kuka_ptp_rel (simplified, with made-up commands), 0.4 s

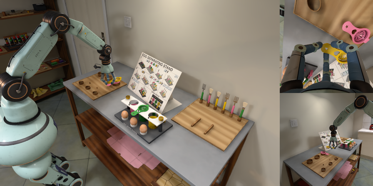R joints -4 39 91 0 44 6, 546 41 925, 0 0 -100, 100 -2 0, 28, tips 0 -20 145, 20 11 146, -20 11 146. Torso joints 309. Base. Camera -95 -953 1596, 58 60 -55, 71 -70 -2

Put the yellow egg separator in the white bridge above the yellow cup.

PTP_REL {A1 9.43, A2 -4.25, A3 5.10, A4 1.68, A5 -0.98, A6 -10.18}
GRIP(13.1)
